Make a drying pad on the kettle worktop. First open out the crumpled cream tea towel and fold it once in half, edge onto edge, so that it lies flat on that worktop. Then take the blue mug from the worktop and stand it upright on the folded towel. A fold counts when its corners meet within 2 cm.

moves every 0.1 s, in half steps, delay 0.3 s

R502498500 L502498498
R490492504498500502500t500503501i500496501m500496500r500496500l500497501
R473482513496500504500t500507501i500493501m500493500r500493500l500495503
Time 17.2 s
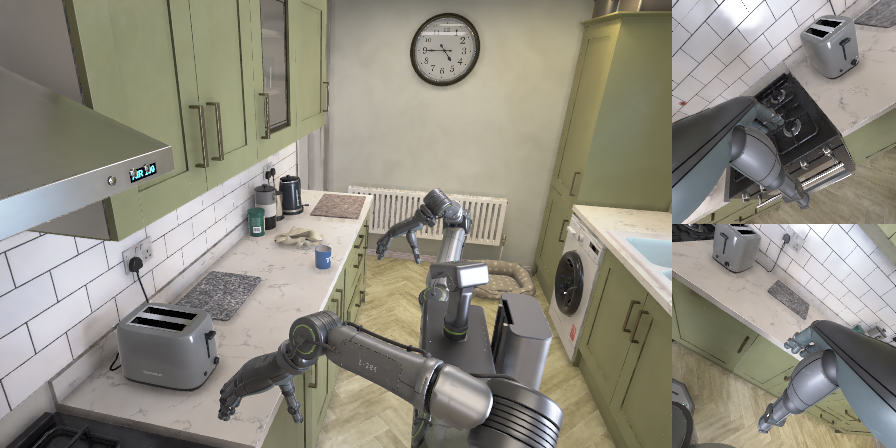C522 R558667584500600500402500521114t518487647i525624648m505625649r485625645l467623622e625653643 L469667407500600500598500479114t518513647i525376648m505376649r485375645l467377622e565618353

R445470526494500508500t500510501i500491500m500490500r500491500l500493503
R418458538489500512500t500510500i500491500m500490500r500490500l500494503e449508520 L502500500
R402452550487500513500t500510500i500491500m500490500r500490500l500495502e433516527
R393452557485502515500t500510500i500490500m500490500r500489500l501495502
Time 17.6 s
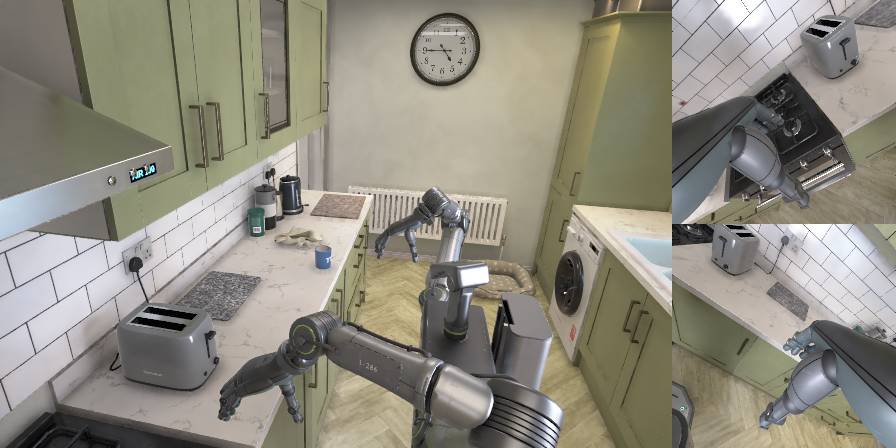C522 R554665586498600498402499521104t518495648i525616650m505617649r485618645l467618625e621654645 L469667406500600500598500479114t518513647i525376648m505376649r485375645l467377622e565617353

R391454563485504517500t500511500i500490500m500489500r500490500l501493503
R391458569485506519500t500500499i500501500m500499500r500495500l500492503
R391462575485510519500t500512500i500495500m500497500r500495500l500491502
R392466581487512519500t499500500i500499500r500499500l500498500
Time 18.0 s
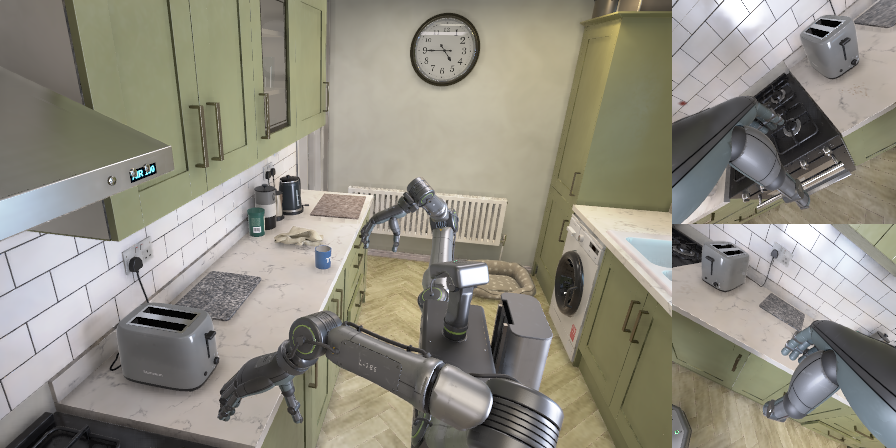C522 R539658593492599491402494521081t518506648i525604649m505605649r485605645l467611628e613656648 L469667407500600500598500479114t518513647i525376648m505376649r485375645l467377622e565617353

R392472585487514519500t500502500i500497500m500495500r500497500l500498500
R394478589487514517500t500502500i500499500m500499500l500498500
R400482596487516517500t501522497i500489499m500496499
R404486600487518517500t501500500i500500499m500499500l500500499
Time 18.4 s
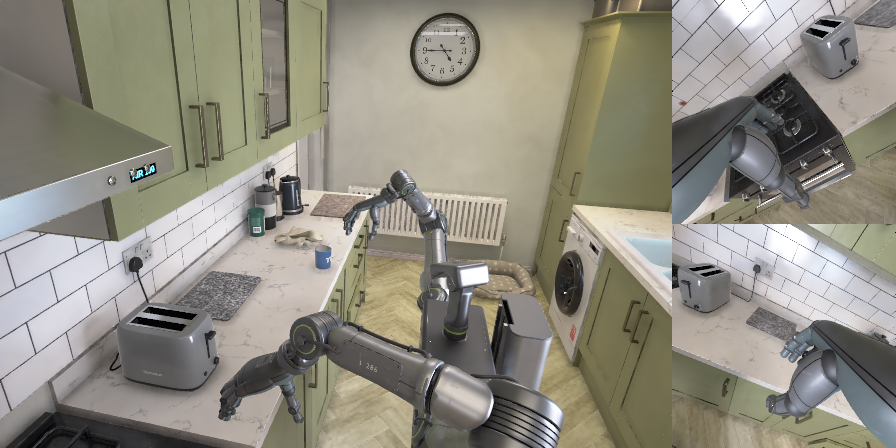C522 R521652605482597483404487527071t518513648i525601650m505601649r485600645l467603630e603660652 L469667407500600500598500479114t518513647i525376648m505376649r485375645l467377622e565618353

R409492604489520518500t500496500i500499500l500500499
R411496606489520516500t500490501i500503501m500500501
R415502610491522516500m500499500
R419508613493522516500t500498500l500500501
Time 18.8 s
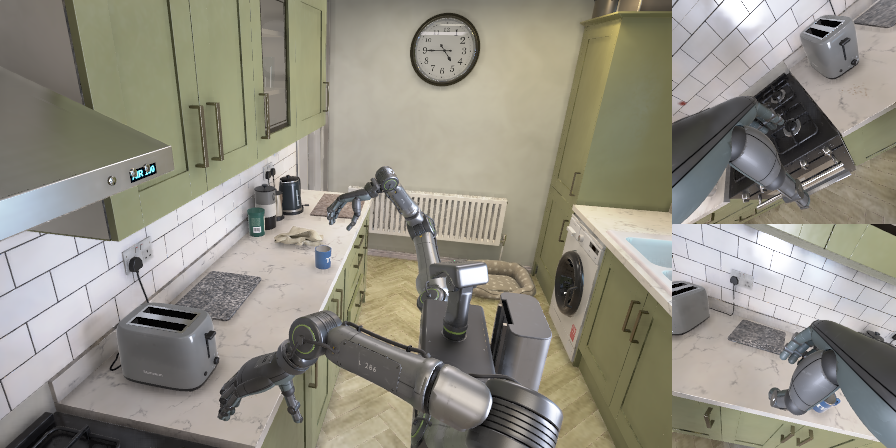C522 R502649623471593476409481537063t518517648i525597649m505598649r485599645l467601629e590669655 L469667407500600500598500479114t518513647i525376648m505376649r485375645l467377622e565618353

R425514617493524514500
R431518619495524512500i500500499
R437522619495524512500
R441526622497526512500
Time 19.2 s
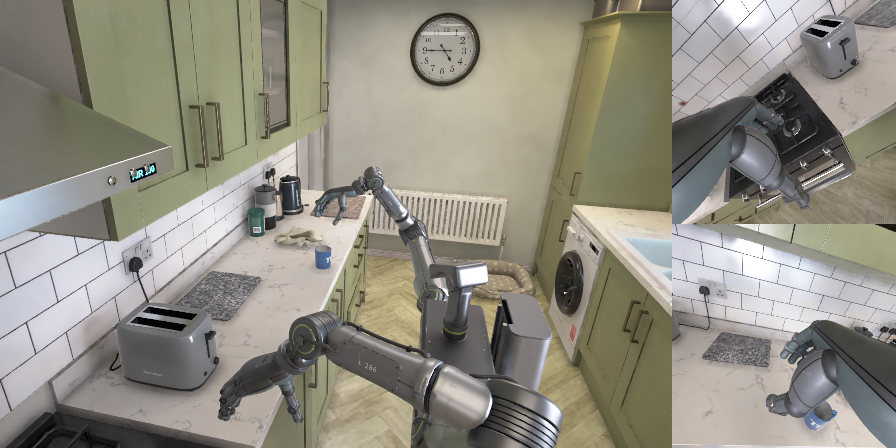C522 R489650639462589475415477547066t518514648i525598650m505598649r485599645l467601630e585674656 L469667407500600500598500479114t518513647i525376648m505376649r485375645l467377622e565618353

R447532624498526510500
R453536624500526508500
R457540624500526508500
R462544624502528506500
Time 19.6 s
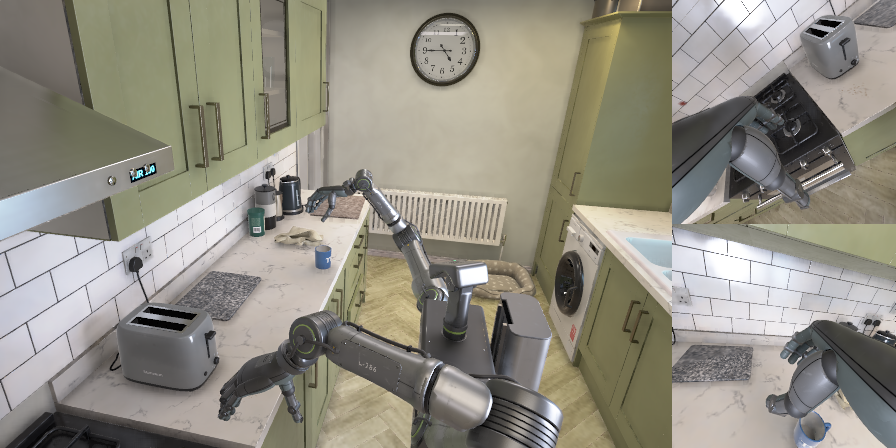C522 R478654659454586478423474559066t518514648i525598649m505597649r485599645l467601630e578680657 L469667407500600500598500479114t518513647i525376648m505376649r485375645l467377622e565618353

R468548625504528506500
R473552623504528504500
R479556623506528502500
R485558621506528500500
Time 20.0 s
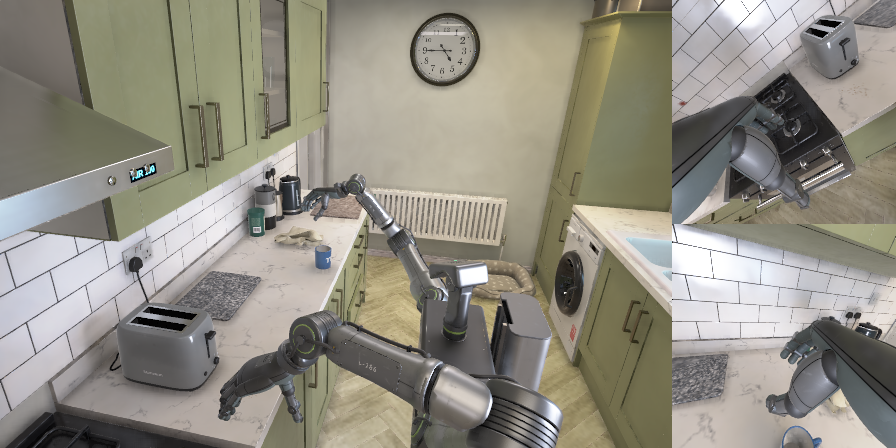C522 R470662683448584485435472570066t518514648i525598649m505597649r485599645l467601630e572687657 L469667407500600500598500479114t518513647i525376648m505376649r485375645l467377622e566618353

R491562620508528500500
R497564618508526498500
R501568618510526496500
R507570616510526494500
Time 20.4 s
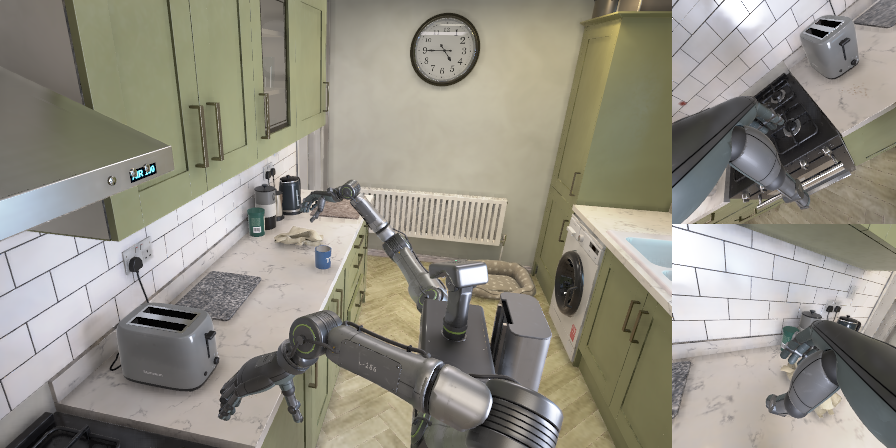C522 R467671701446584493444470578066t518514648i525598649m505597649r485599645l467601630e568691657 L469667407500600500598500479114t518513647i525376648m505376649r485375645l467377622e566618353

R511574613512526493500
R517576609512526493500
R521576603512526491500
R526572593513524489500
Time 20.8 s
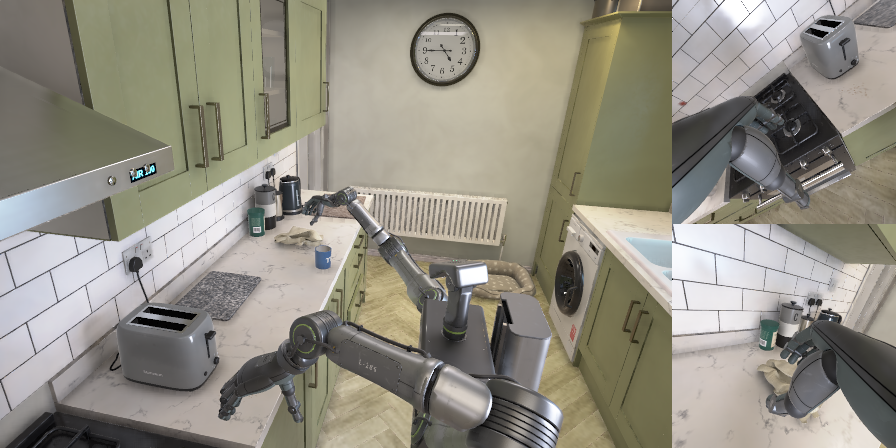C522 R467682721448585504455468583066t518514648i525598649m505597649r485598645l467601630e564695656 L469667407500600500598500479114t518513647i525376648m505376649r485375645l467377622e566618353

R525562577513520489500
R521548561512516491500
R518532541
R511516523506506496500
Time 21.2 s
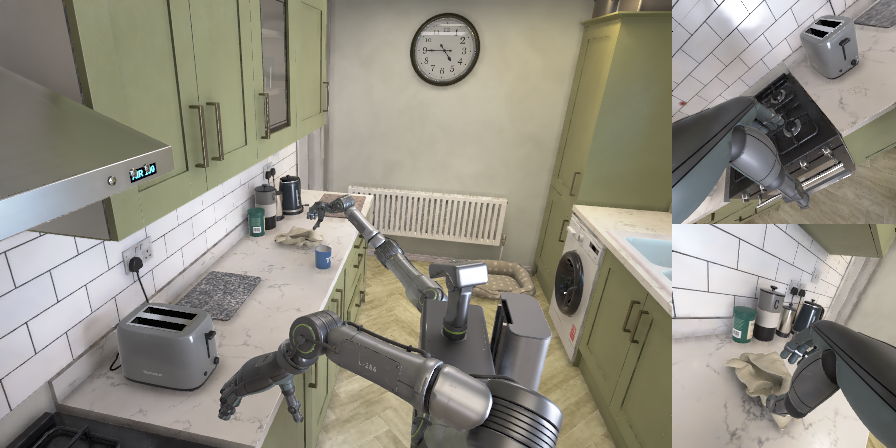C522 R470696739454587516464465587066t518514648i525598649m505597649r485598645l467601630e560698655 L469667407500600500598500479114t518513647i525376648m505376649r485375645l467377622e566618353

hold
hold
hold
hold
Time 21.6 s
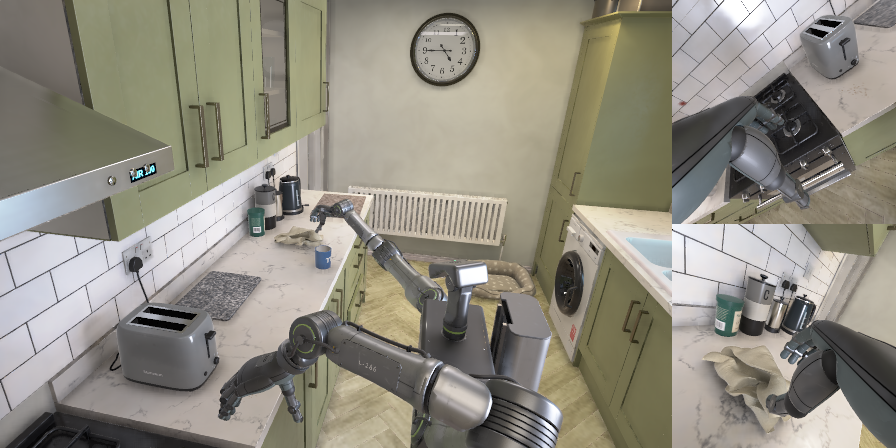C522 R473702746458588522468463587066t518514648i525598649m505597649r485598645l467601630e557699654 L469667407500600500598500479114t518513647i525376648m505376649r485375645l467377622e566618353

hold
hold
R504492494
hold
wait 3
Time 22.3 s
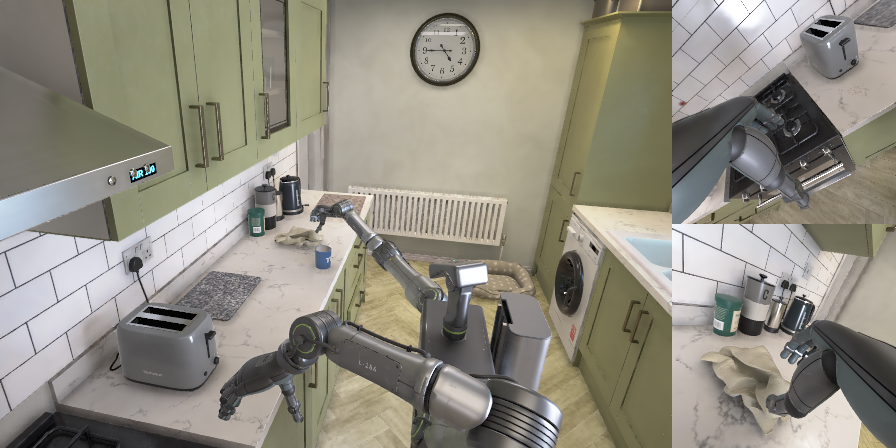C522 R473701746459588523468463587066t518514648i525598649m505597649r485598645l467601630e558699654 L469667407500600500598500479114t518513647i525376648m505376649r485375645l467377622e566618353

R500508496t500502500i500498500m500498500r500498500l500499500
R498522494t500504500m500499500r500497500l500497500
R496544490t501515499i500492500m500496500
R495560488t500501500i500499500m500499500l500500499
R494570490m500499500l500500499
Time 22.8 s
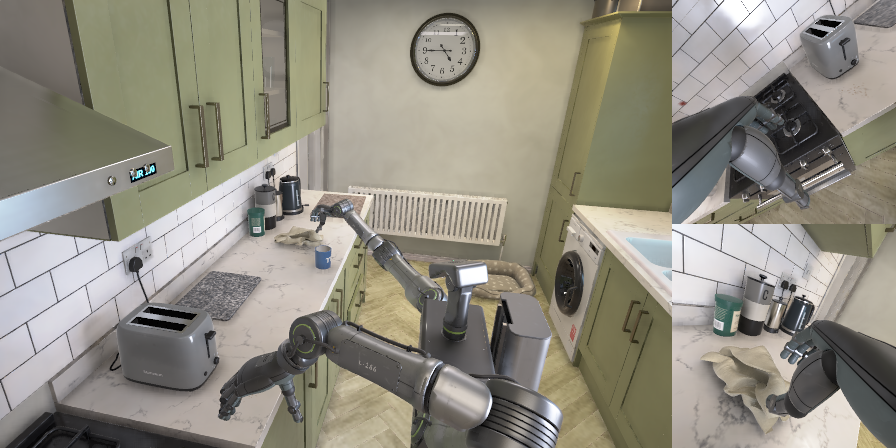C522 R473701746459588523468462587066t518514648i525597649m505597649r485598645l467600630e558700654 L469667407500600500598500479114t518513647i525376648m505376649r485375645l467377622e566618353

R492572492i500502500
R494566500
R494556506
R493542514
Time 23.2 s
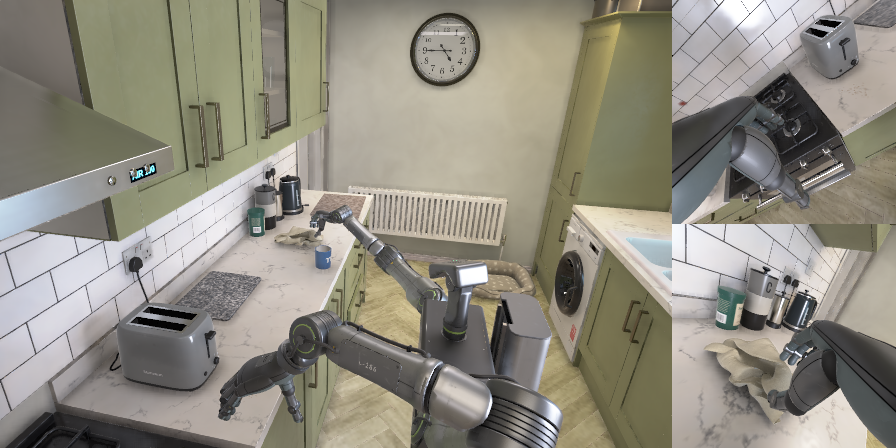C522 R472712744459588523468462587059t518518648i525595649m505595649r485596645l467598629e561707655 L469667407500600500598500479114t518513647i525376648m505376649r485375645l467377622e566618353

R493530518
R493518518
R495510514
R498504508
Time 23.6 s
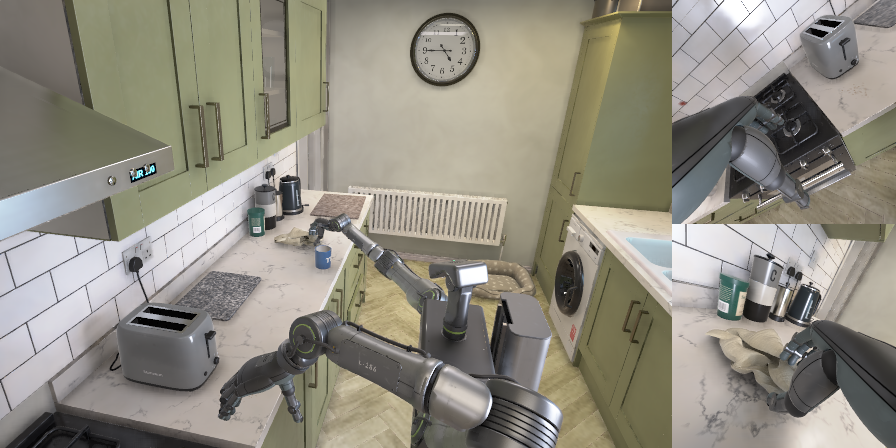C522 R470721746459588523468463587060t518517648i525594649m505595649r485596645l467598629e560711654 L469667407500600500598500479114t518513647i525376648m505376649r485375645l467377622e566618353

hold
hold
Rt500502500i500498500m500498500r500498500l500496501
Rt500505500i500495500m500495500r500495500l500493501
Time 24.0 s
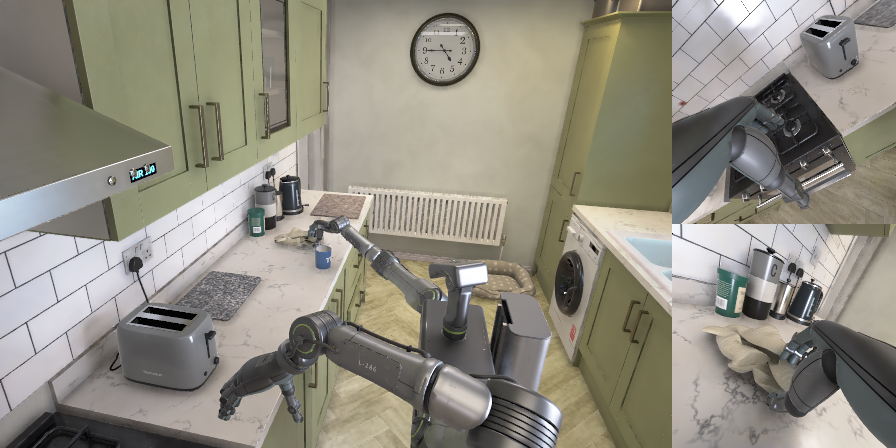C522 R469724748459588522468463587060t518517648i525594649m505595649r485596645l467598629e556710653 L469667407500600500598500479114t518513647i525376648m505376649r485375645l467377622e566618353

Rm500495500r500495500
Rt499504500i500495500m500495500r500495500l500496500
Rt499504500i500496500m500495500r500495500l500497500
Rt500504500i500496500m500495500r500495500l500496500
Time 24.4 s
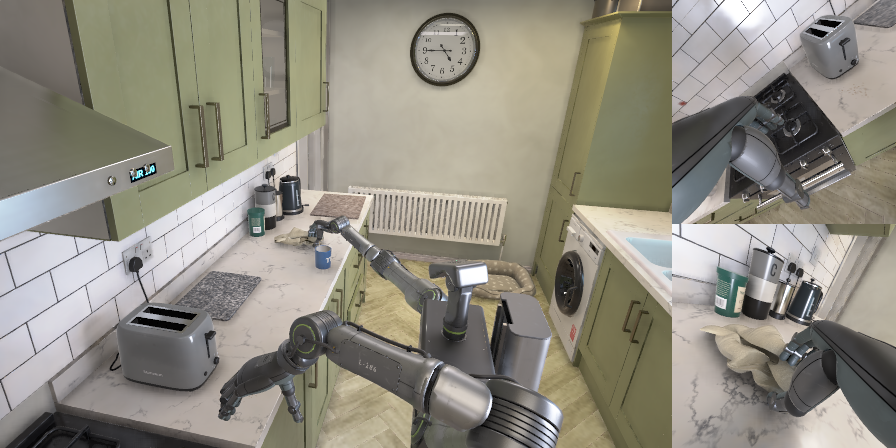C522 R469724749459588523468463587056t518519648i525592649m505592649r485593645l467594630e556710653 L469667407500600500598500479114t518513647i525376648m505376649r485375645l467377622e566618353

Rt500504500i500496500m500495500r500495500l500496500
Rt500504500i500496500m500495500r500495500l500496500
Rt500504500i500496500m500495500r500495500l500495500
Rt500504500i500496500m500495500r500495500l500495500
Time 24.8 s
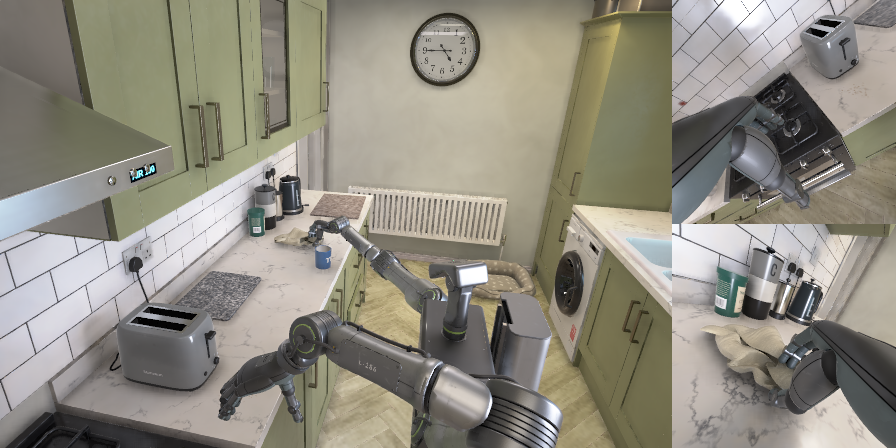C522 R469724749459588523468463587043t518524648i525586649m505585649r485586645l467588630e556710653 L469667407500600500598500479114t518513647i525376648m505376649r485375645l467377622e566618353

Rt500505500i500496500m500495500r500495500l500495500
Rt500505500i500496500m500495500r500495500l500494500
Rt500505500i500496500m500495500r500495500l500494500
Rt500505500i500496500m500495500r500495500l501494500
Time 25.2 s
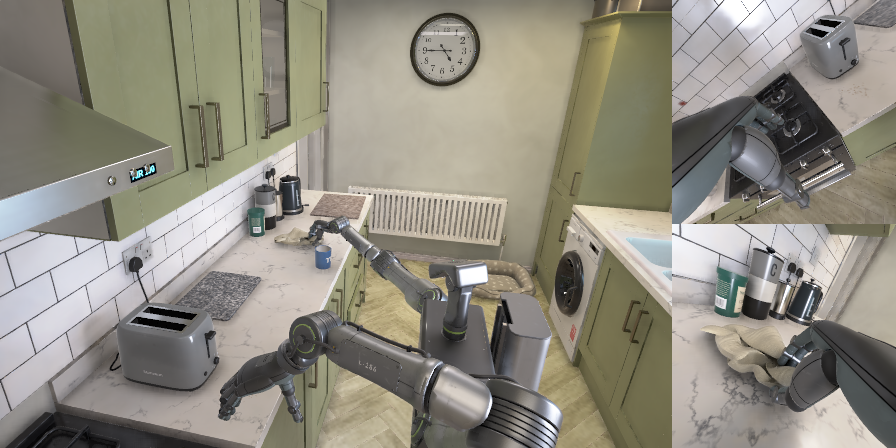C522 R469724749459588523468463587033t518529648i525581649m505578649r485579645l467582630e556710653 L469667407500600500598500479114t518513647i525376648m505376649r485375645l467377622e566618353

Rt500505500i500496500m500495500r500495500l501494500
Rt500505500i500496500m500495500r500495500l500494500
Rt500506500i500495500m500494500r500495500l500494500
Rt500506500i500495500m500494500r500494500l500494500
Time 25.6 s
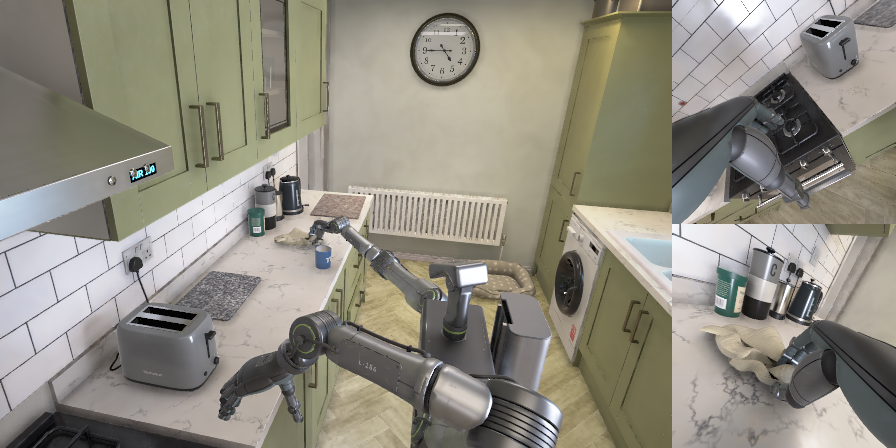C522 R469724749459588523468463587023t518534648i525577649m505573649r485574645l467575630e556710653 L469667407500600500598500479114t518513647i525376648m505376649r485375645l467377622e566618353

Rt499506500i500495500m500494500r500494500l500494500
Rt499507500i500494500m500494500r500494500l500494499
Rt499507499i500494500m500493499r500494499l500495499
Rt500509499i500494500m500492499r500494499
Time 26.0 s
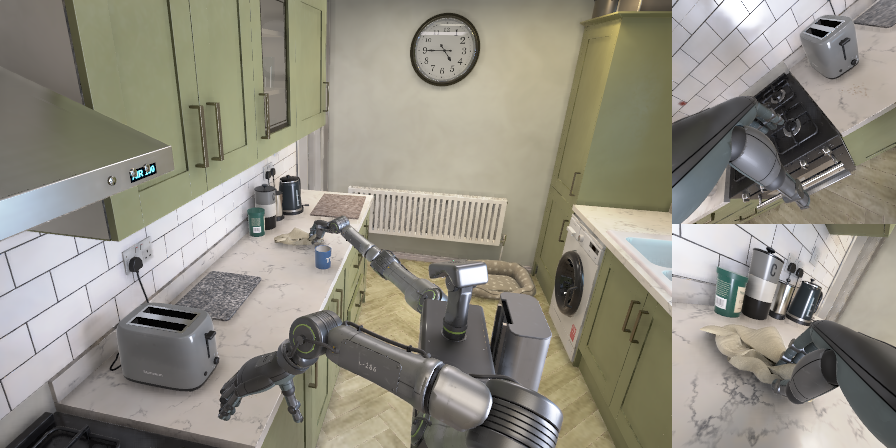C522 R469724749459588523468462587012t518540649i525572649m505566650r485567645l467567630e556710653 L469667407500600500598500479114t518513647i525376648m505376649r485375645l467377622e566618353

Rt500505498i500493499r500496500
Ri500492499m500497498
Ri500492498
Rt501525492i499490495m501491495
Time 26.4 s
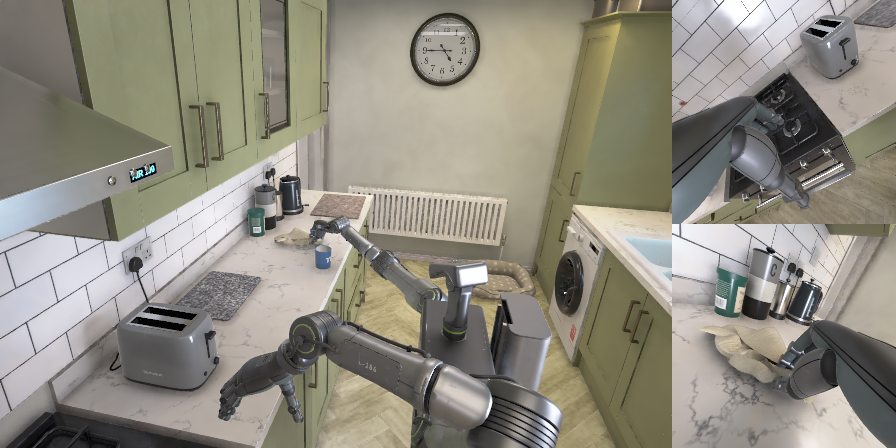C522 R469724749459588523468462587004t518542650i525566650m505562652r485559644l467560630e556710653 L469667407500600500598500479114t518513647i525376648m505376649r485375645l467377622e566618353

Rt504543482i498482491m501486493
Rt507555470i497475485m502482490
Ri498472486
Rt508552471
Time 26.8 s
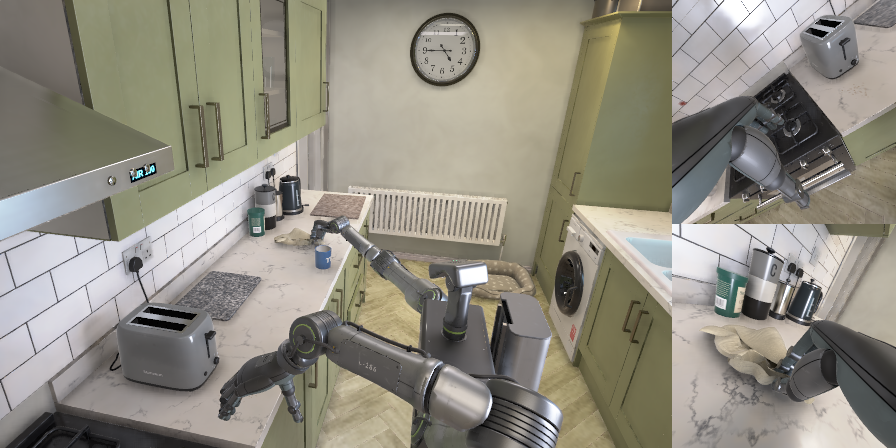C522 R469724749459588523468462587003t518542649i525562650m505561651r485558645l467560629e556710653 L469667407500600500598500479114t518513647i525376648m505376649r485375645l467377622e566618353

Rm504482490
hold
hold
Rm503481490
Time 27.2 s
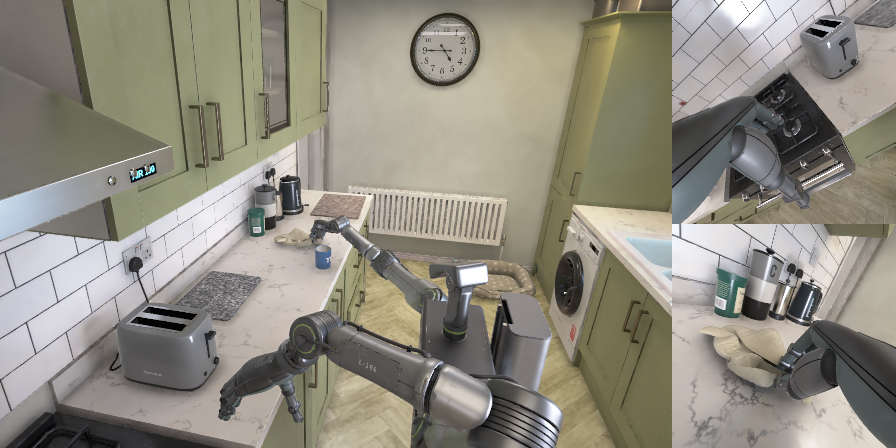C522 R469723749459588523468462587001t517544649i525564650m502562651r485560646l467560629e556710653 L469667407500600500598500479114t518513647i525376648m505376649r485375645l467377622e566618353

Rr502491496
R500496496 L502496498
R500490498e492490498 L502488498e498486504
R500478498e494478498 L502478498e498476504
R502466498e494466498 L502466496e498464502
R502452496e496456498 L502458496e498454502
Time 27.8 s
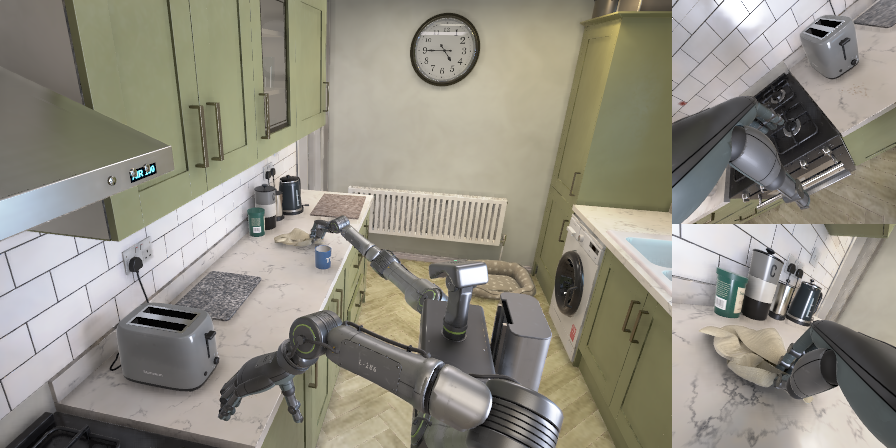C522 R469723749459588523468462587001t517545649i525564650m502562651r485558645l467560629e556710653 L469667407500600500598500479114t518513647i525376648m505376649r485375645l467377622e566618353

R502442496e494448498 L502446496e498446504
R502432496e494440498 L502438496e502438510
R502430496e492438498 L502434496e501436512
R502434498e494440498 L502438496e500438510
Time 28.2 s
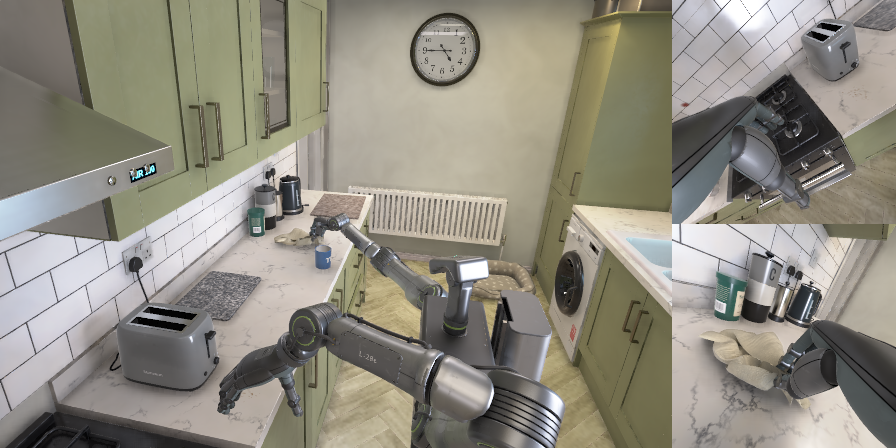C522 R469718749459588523468463587000t517545649i525564650m502561651r486558645l467560629e556703653 L469661407500600500598500479114t518513647i525376648m505376649r485375645l467377622e566611353

R502436498e494442498 L502440496e500438508
R502442498e494444498 L502446496e498442504
R502442496e496446498 L502446496e498442504
R502442496e496446498 L502444498e498442506
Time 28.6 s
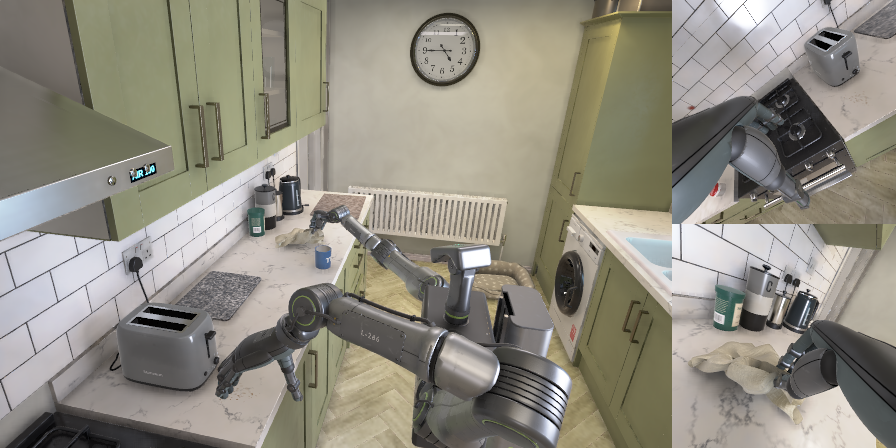C522 R469709749459588523468463587000t517545649i525564650m502561651r486558645l467560629e556695653 L469652407500600500598500479114t518513647i525376648m505376649r485375645l467377622e566604354

R502442496e496446498 L502446498e498442506
R504444498e494446498 L502446498e498442504
R502442498e494444498 L502446496e498442504
R502444496e494446498 L502446496e498442504
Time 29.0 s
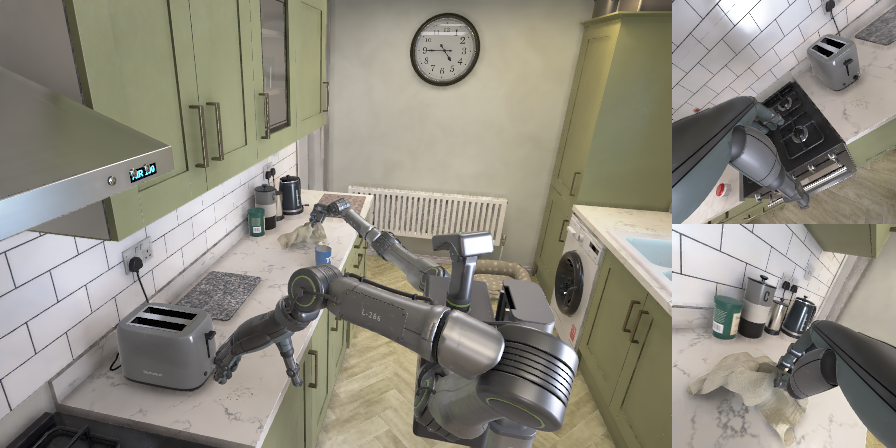C522 R469698749459588523468463587000t517545649i525564650m502561651r486558645l467560629e556684653 L469642407500600500598500479114t518513647i525376648m505376649r485375645l467377622e566592354

R502440496e494444498 L502444496e498442506
R502442496e494446498 L502446496e498442506
R502444496e494446498 L504446496e498442504
R502442496e494444498 L504446496e498442504
